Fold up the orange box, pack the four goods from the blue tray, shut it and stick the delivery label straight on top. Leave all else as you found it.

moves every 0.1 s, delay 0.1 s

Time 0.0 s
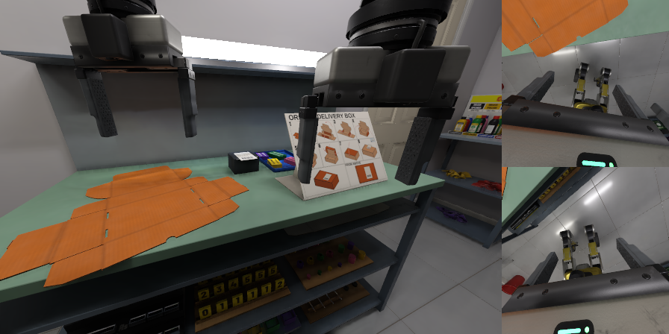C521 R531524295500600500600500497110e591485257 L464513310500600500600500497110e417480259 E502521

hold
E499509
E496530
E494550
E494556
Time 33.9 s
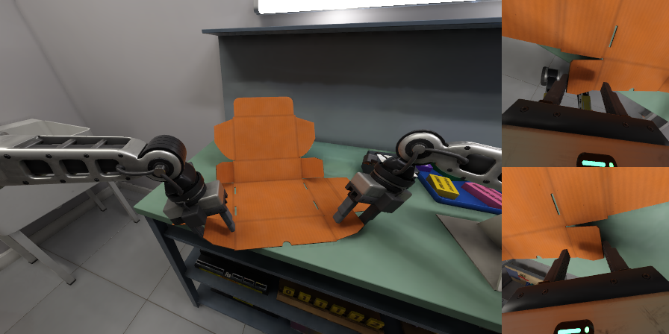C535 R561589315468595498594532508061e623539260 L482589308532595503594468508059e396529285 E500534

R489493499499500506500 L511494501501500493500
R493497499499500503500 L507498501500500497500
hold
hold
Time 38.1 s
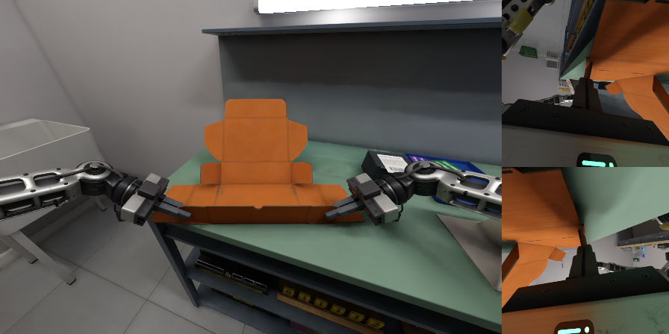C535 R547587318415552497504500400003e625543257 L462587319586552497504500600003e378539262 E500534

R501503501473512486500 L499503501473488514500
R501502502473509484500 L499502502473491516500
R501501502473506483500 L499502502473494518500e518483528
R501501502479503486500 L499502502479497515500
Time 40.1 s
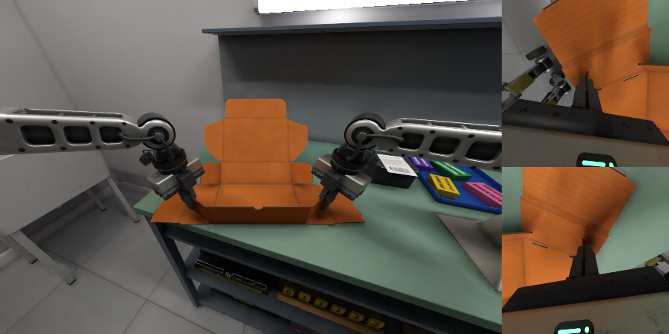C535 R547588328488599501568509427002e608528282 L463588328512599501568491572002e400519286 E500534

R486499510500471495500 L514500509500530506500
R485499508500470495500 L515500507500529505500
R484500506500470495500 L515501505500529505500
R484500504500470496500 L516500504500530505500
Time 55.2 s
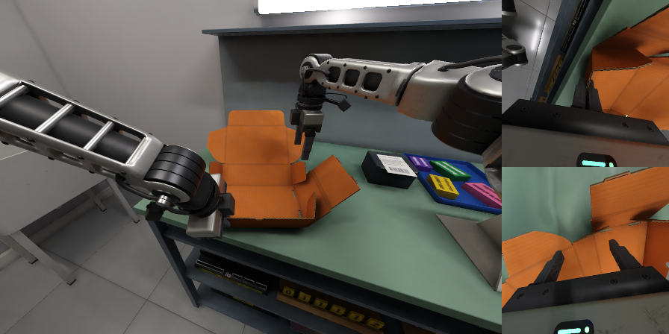C535 R539566362500600500499500400085e572516299 L486586312518592535500464593003e413500286 E500534

R500502501 L498502513483500501500
R500510501 L498502516482499501500
R500518501 L499502513483499500500
R500522501 L500502509485500500500
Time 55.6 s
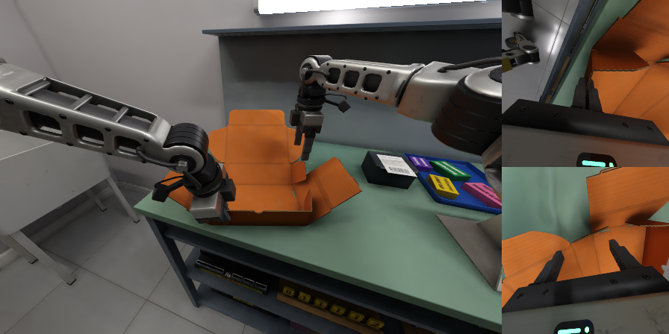C535 R539568362500600501499501400085e573518299 L485585317517598514501485599003e413505288 E500534

R500523500 L500502506488500499500
R500514500 L500502503493500499500
R500505500 L500502501497500499500
hold
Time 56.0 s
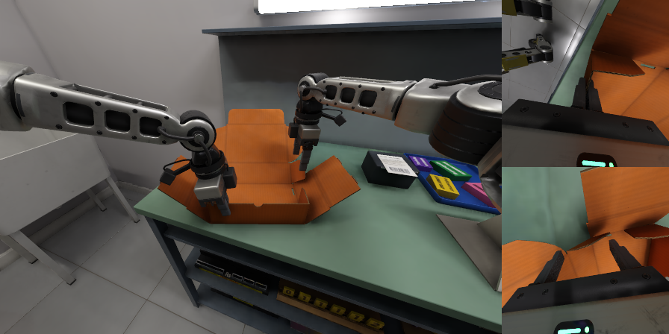C535 R539575362500600500499500400085e574521299 L485585319517599500501499600003e414508290 E500534

hold
R500503493
R499506486
R499504483e515494494
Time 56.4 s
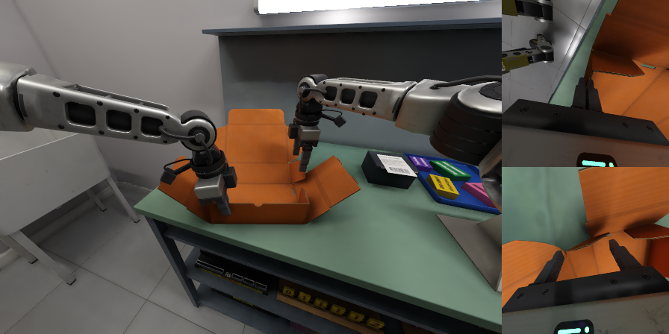C535 R539576361500600500499500400085e576521299 L485585319517599500501500600002e414508290 E500534

R498500482
R496498481
R495497479
R495499477
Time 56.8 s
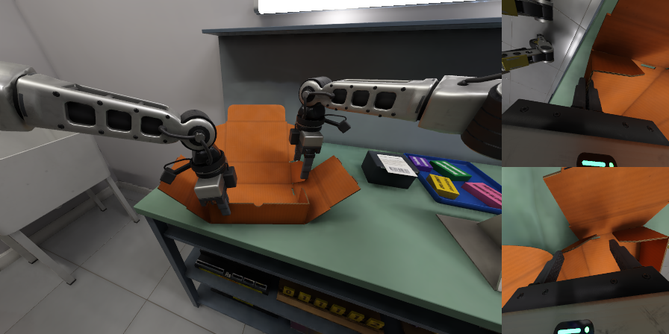C535 R538576352500600501499501400085e584517295 L485585319517599500501500600003e414508290 E500534

R495502477
R496505479
R497507481499500500494
R498509485
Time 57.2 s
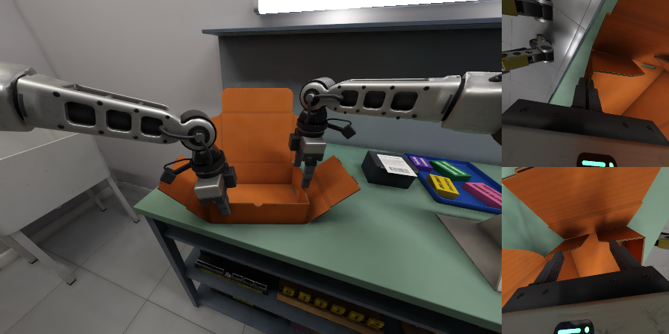C535 R536576344500600501499501400085e588516293 L485585319517599500501500600003e414508290 E500534

R499509490
R500507495
hold
R500505499498500500500
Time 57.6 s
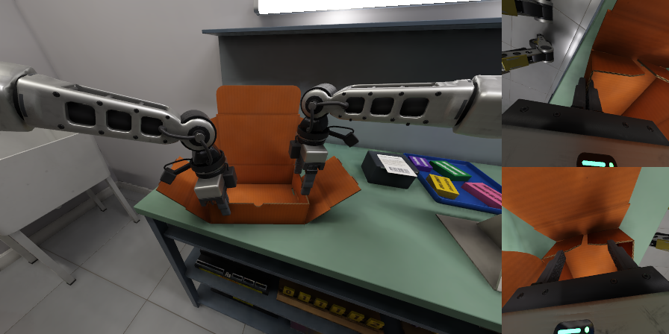C535 R536578339500600502499502400079e590516292 L485585319517599500501500600003e414508290 E500534

hold
hold
hold
L500502500499500499528
hold
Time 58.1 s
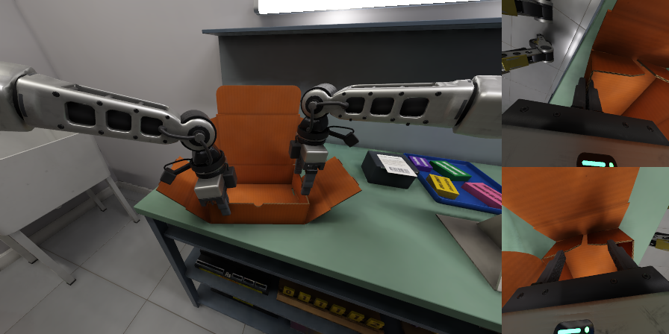C535 R535578339500600501498501400079e590516292 L485585319517599500501500600002e414508290 E500534

hold
hold
L498490501500500500500
L494471501
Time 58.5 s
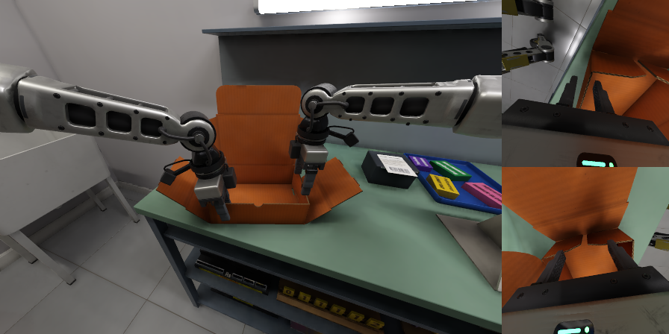C535 R535578339500600501498501400079e590516292 L485585319517598499501500600031e413508290 E500534

L489459503501504500503e489485486
L483459506502512499500e484488484
L477465509504520498507
L474473510506526497500
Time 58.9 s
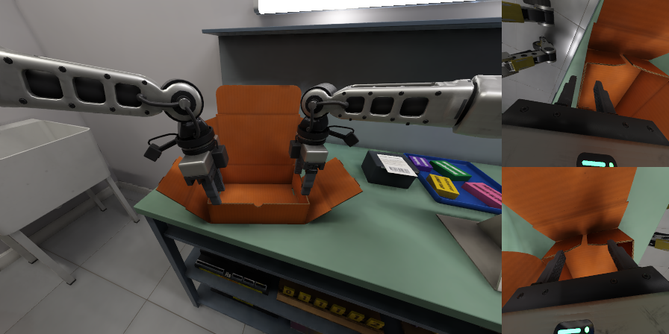C535 R535578339500600501498501400079e590516292 L479568321518598500513497599041e406504284 E500534

L472479512506530497505
L471483512507531497500
L470488513507531496503
L468494514508530496500
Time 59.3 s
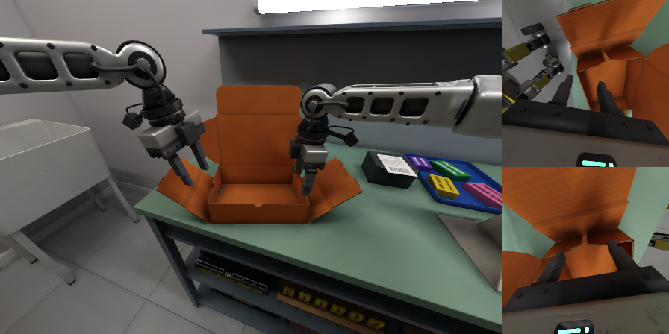C535 R535578339500600501498501400079e590516292 L467559325524597501554486583048e397509279 E500534

L465501515509530496500e482514489
L462507516509530496500e483515489
L461513517509530496500e485518491
L460518517510530496500e487520493
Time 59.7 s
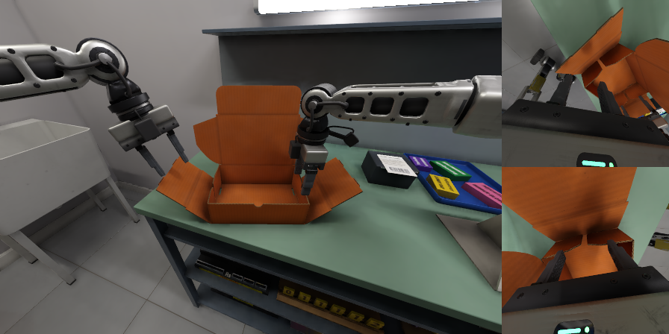C535 R535578339500600501498501400079e590516292 L451560332531595501583472549048e389516274 E500534

L459520517510529495500e488519492
L458520517510529495500
L468516513508523496500
L485508506
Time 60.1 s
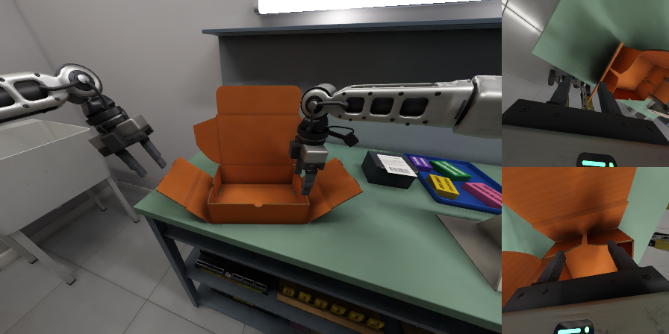C535 R535578339500600501499501400079e590516292 L433568339538592500592462505048e386524272 E500534

L498501502
L501499501501500501500
hold
hold
